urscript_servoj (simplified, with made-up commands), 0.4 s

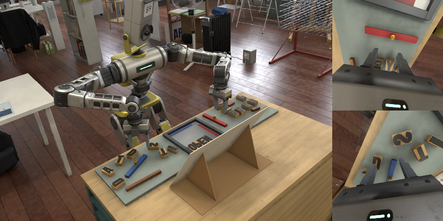R joints 111 60 -117 116 -85 78 -85, 392 -259 76, 1 0 -100, 67 74 0, 64. L joints 68 49 -63 106 78 -103 143, 434 220 76, 0 0 -100, -100 -1 0, 53. Torso joints 381. Base. Camera 1405 -774 904, -71 48 -51, 60 79 -10
right: servoj([1.9328, 1.0516, -2.0416, 2.0319, -1.4853, 1.3550, -1.4762])
right: rq_move(107)
left: servoj([1.1788, 0.8469, -1.1009, 1.8579, 1.3645, -1.7975, 2.5034])
left: rq_move(133)
set_torso([0.381])
set_base([0.000, 0.000, 0.0000])

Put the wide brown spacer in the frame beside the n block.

right: servoj([1.9338, 1.0511, -2.0413, 2.0316, -1.4848, 1.3566, -1.4760])
left: servoj([1.0944, 1.2689, -1.0571, 2.0310, 1.4636, -1.6836, 2.3058])
set_base([0.000, 0.000, -0.0004])
